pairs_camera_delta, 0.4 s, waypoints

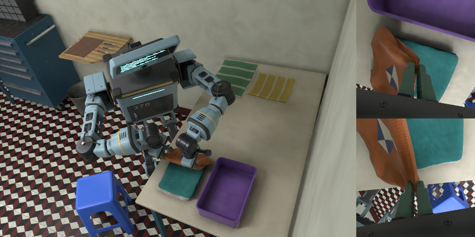R -76 186 1489, 20 57 80, -38 79 -47, 7. L 77 223 1424, 20 56 80, -38 80 -47, 6. Base. Camera 2118, -13 -70 -70

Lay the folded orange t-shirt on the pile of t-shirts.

R: position x=-15 y=+81 z=+7 rotation rx=-0.1 ry=+0.0 rz=+0.0 grip=-1 | L: position x=-16 y=+81 z=+8 rotation rx=+0.1 ry=-0.3 rz=+0.4 grip=-1 | base forward=+0 left=+0 turn_left=+0.0
